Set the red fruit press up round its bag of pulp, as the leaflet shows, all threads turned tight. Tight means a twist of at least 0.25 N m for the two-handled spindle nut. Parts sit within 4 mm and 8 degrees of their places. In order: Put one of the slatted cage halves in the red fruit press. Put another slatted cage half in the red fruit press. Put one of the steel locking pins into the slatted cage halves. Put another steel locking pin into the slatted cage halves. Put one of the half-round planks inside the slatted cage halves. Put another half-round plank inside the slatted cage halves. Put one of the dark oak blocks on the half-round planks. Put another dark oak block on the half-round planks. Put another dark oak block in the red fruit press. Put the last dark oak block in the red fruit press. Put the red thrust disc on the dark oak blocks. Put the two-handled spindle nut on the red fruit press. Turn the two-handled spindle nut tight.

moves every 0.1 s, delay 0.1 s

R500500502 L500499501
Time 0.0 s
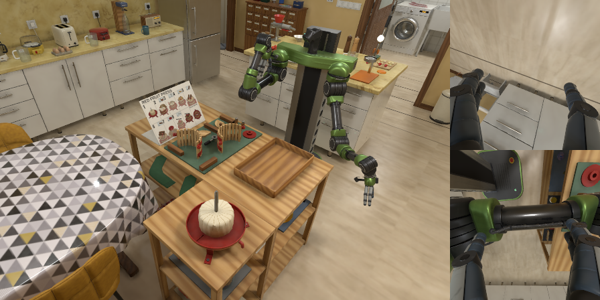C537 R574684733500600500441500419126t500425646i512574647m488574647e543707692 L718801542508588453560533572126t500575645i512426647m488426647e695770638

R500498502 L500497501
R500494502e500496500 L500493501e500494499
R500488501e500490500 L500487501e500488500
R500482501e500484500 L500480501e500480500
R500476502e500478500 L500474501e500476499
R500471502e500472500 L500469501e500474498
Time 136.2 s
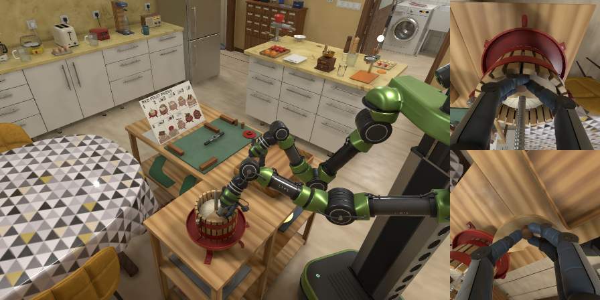C537 R535720512484599501593515532007t500488644i512513646m488511645e614735509 L505722445487598514428500431003t500510645i512499645m488481646e605686423

R466470484502493497500 L501500499t500503500i500497500m500498500
R460466480502492497500 L501495499t500504500i500495501m500497500
R456465477502491496500 L501488499t500508500i500485502m500494500
R453468472501490496500 L502482499t500508500i500480502m500493500
R451473469501489496500 L502480499i500480501m500496500
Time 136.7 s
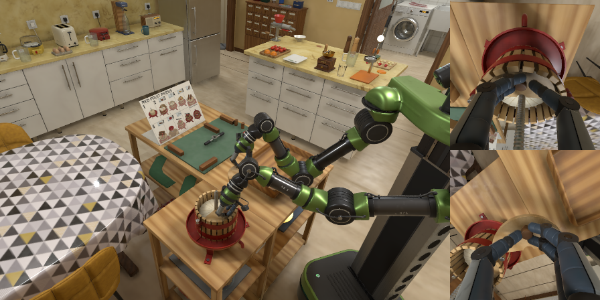C537 R516706503490599503589508544007t500488644i512513646m488511645e592720506 L504719445487598514428500431020t500518645i512487646m488475647e605685424

R451482465501489496500 L503477499i500492501m500501500
R451489461501489496500 L504473499i500499501m500504500
R453497457501488495500 L514472496m500506500
R455502455501487495500 L527475493t500501501i500502500m500505500
R461507453501487495500 L539484490
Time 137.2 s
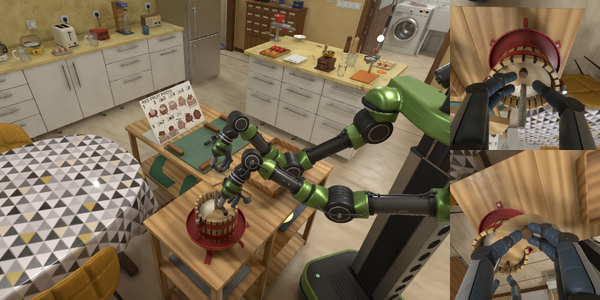C537 R495702486498600503580499560007t500488644i512513646m488510645e576702498 L508708444487598514428500431025t500521645i512479647m488478647e605686424

R466510454500487496500 L544492489
R474512458500488496500 L541498489
R481511465499490497500 L535500491
R488509474499492498500 L526500493
R492507483499495499500 L519500496
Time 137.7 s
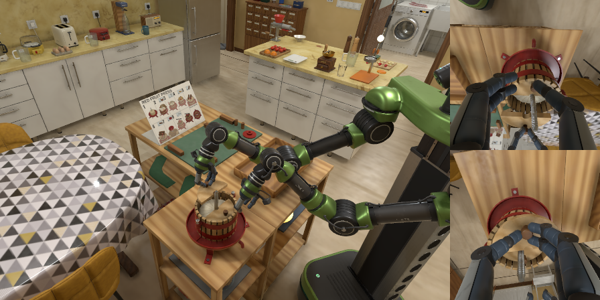C537 R483707469505600504568494573007t500488644i512513646m488510645e570688491 L524706439487598514428500431025t500522646i512480647m488480646e613700422

R497503491 L511500498
R500501496500499500500
hold
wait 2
R503501497499501500500
R505503494498502499500
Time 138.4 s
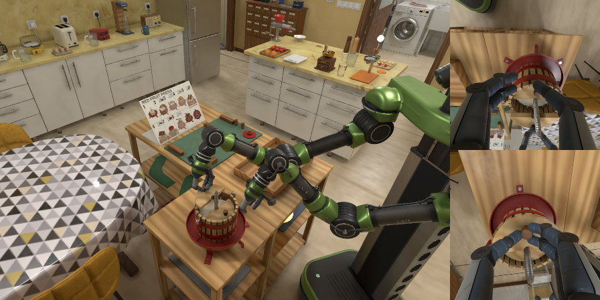C537 R482708467505600504567494574007t500488644i512513646m488510645e569686490 L527707439487598514428501431025t500522646i512480647m488480646e614702422

R508505491
R511506490
R510511492
R506516495
R503520498
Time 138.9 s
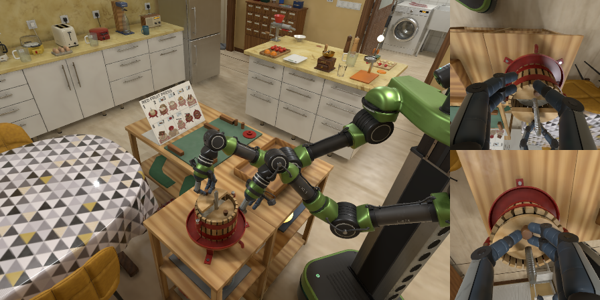C537 R485712463506600502568495573007t500488644i512513646m488510645e572691488 L527706439487598514428501431025t500522646i512480647m488480646e614702422

R502520499
R502516500
R502512500
R502508499
R502507499
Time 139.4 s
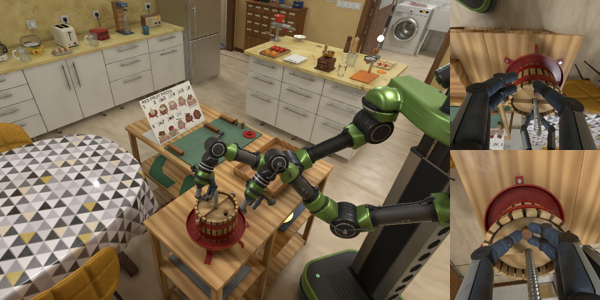C537 R485720463506600502568495573007t500488644i512513646m488510645e573694489 L527706439487598514428501431025t500522646i512480647m488480646e614702422

Ri500475486m500487495
hold
hold
R503499498
R503496498
R503494498502500502500
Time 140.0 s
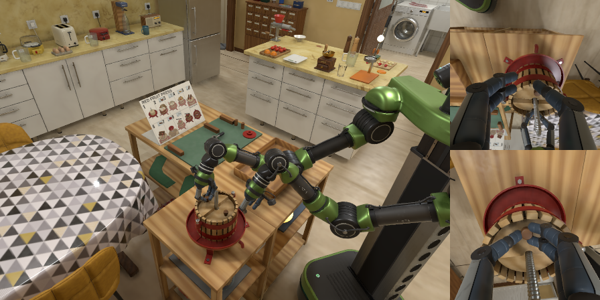C537 R484720464506600501568495573007t500488644i512513646m488510644e573694489 L527707439487598514428501431025t500522646i512480647m488480646e614702422

R503494498503500504500
R503495498506500506500
R503496498507500507500
R502496499507500507500
R502497499506500507500
